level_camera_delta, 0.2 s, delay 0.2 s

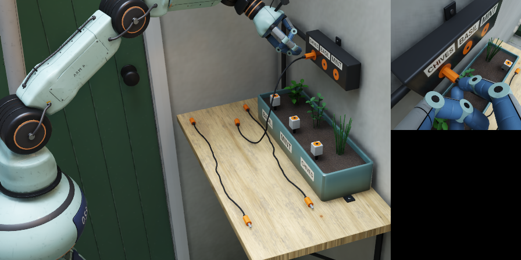R 230 688 1458, 68 59 -42, -72 44 -54, 17, tips 0 29 102, 8 8 145, -7 6 145. Camera 985, -5 54 84, 100 8 0

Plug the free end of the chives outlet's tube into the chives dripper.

R465501500548541499503t500499499i503499502m496501501
